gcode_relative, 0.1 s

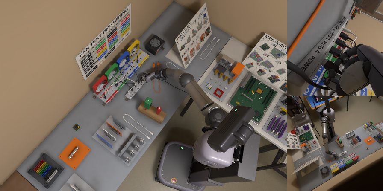R 569 -446 843, 83 -27 -48, 34 94 5, 3, tips 16 31 90, 14 55 92, 5 37 53, -8 36 47. Base. Camera 398 313 2443, 7 -36 -93, -95 -30 5

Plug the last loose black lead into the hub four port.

G91 G1 X0.5 Y1.3 Z-0.5 A0.6 B-0.2 C0.0 S0.0
